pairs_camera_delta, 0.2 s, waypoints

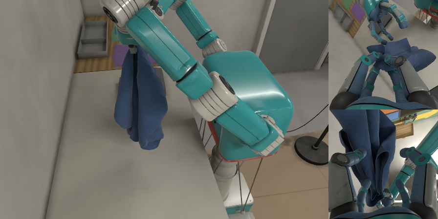R -44 -171 844, 1 88 -48, 54 -41 -73, 81, tips 0 -48 123, 47 0 123, 0 47 123, -47 0 123. L -87 -195 720, 0 11 99, 100 -2 0, 3, tips 0 7 124, 9 0 124, 0 -10 125, -11 0 124. Base. Camera 946, 0 -72 -69

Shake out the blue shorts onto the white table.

R: position x=-2 y=+15 z=-11 rotation rx=+0.9 ry=+1.5 rz=-0.7 grip=+1 thumb thumb_x=+0 thumb_y=+0 thumb_z=+0 index index_x=+0 index_y=+0 index_z=+0 middle middle_x=+0 middle_y=+0 middle_z=+0 ring ring_x=+0 ring_y=+0 ring_z=+0 | L: position x=+0 y=+0 z=+0 rotation rx=+0.0 ry=+0.1 rz=+0.1 grip=-2 thumb thumb_x=+0 thumb_y=-31 thumb_z=-26 index index_x=-40 index_y=+0 index_z=-39 middle middle_x=+0 middle_y=+40 middle_z=-39 ring ring_x=+40 ring_y=+0 ring_z=-38
